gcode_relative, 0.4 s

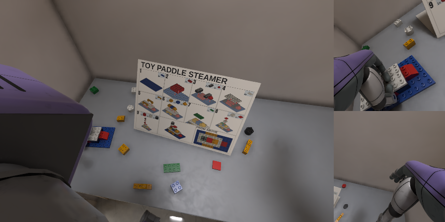R 494 -192 599, 0 0 -100, 100 0 0, 96, tips 15 -12 123, 21 106 124, 4 106 125, -13 107 122. L 208 452 36, 0 0 -100, -90 -44 0, 2, tips 17 -33 107, 19 -57 109, 6 -44 74, -10 -40 66. Base. Head 30 55. Camera 127 36 614, 50 29 -82, 50 -87 0

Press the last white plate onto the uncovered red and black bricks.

T2 G91 G1 X-0.8 Y-0.5 Z-1.9 A0.0 B0.0 C0.0 S0.0
T2 M100 (thumb) 0.0 -4.4 0.1
T2 M100 (index) 1.3 3.9 -0.8
